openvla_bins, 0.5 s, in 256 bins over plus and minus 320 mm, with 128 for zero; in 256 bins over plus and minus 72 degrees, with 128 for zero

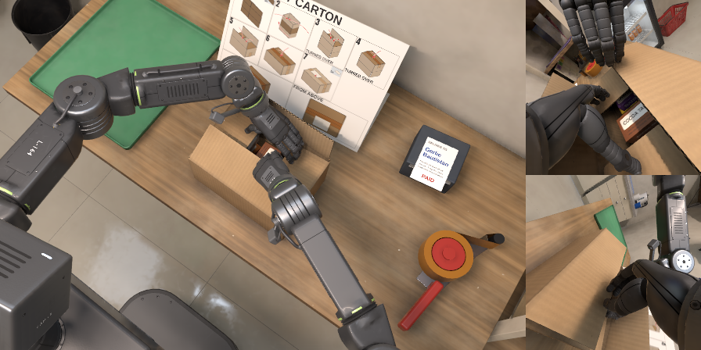R 28 2 1082, 29 -4 96, -75 -62 20, 12, tips 11 28 104, 17 51 105, 2 54 106, -10 52 102, -23 54 92. L 17 -66 1168, 0 36 93, -80 -56 22, 81, tips 15 22 97, 18 -100 98, 5 -101 98, -11 -101 95, -24 -98 78. Base. Camera 1182, 0 -36 -93

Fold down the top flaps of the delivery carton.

126 135 136 110 116 133 47 129 127 128 128 128 128 128 129 128 128 128 128 128 128 128 126 125 119 128 127 125 255 127 128 128 128 128 128 128 128 128 128 128 128 128 128 128 128 128 128
